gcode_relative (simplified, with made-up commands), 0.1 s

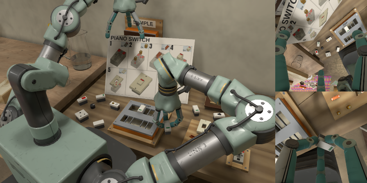R 384 -142 116, 5 1 -100, -74 -67 -4, 19, tips 0 -16 145, 16 8 145, -16 8 145. L 549 168 340, 0 0 -100, 0 -100 0, 142, tips 0 82 147, 71 -41 147, -71 -41 147. Base. Camera -144 -448 707, 62 51 -59, 61 -79 -4

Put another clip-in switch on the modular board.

T1 G91 G1 X2.5 Y16.0 Z-0.7 A0.5 B-0.2 C-5.7 S4.5
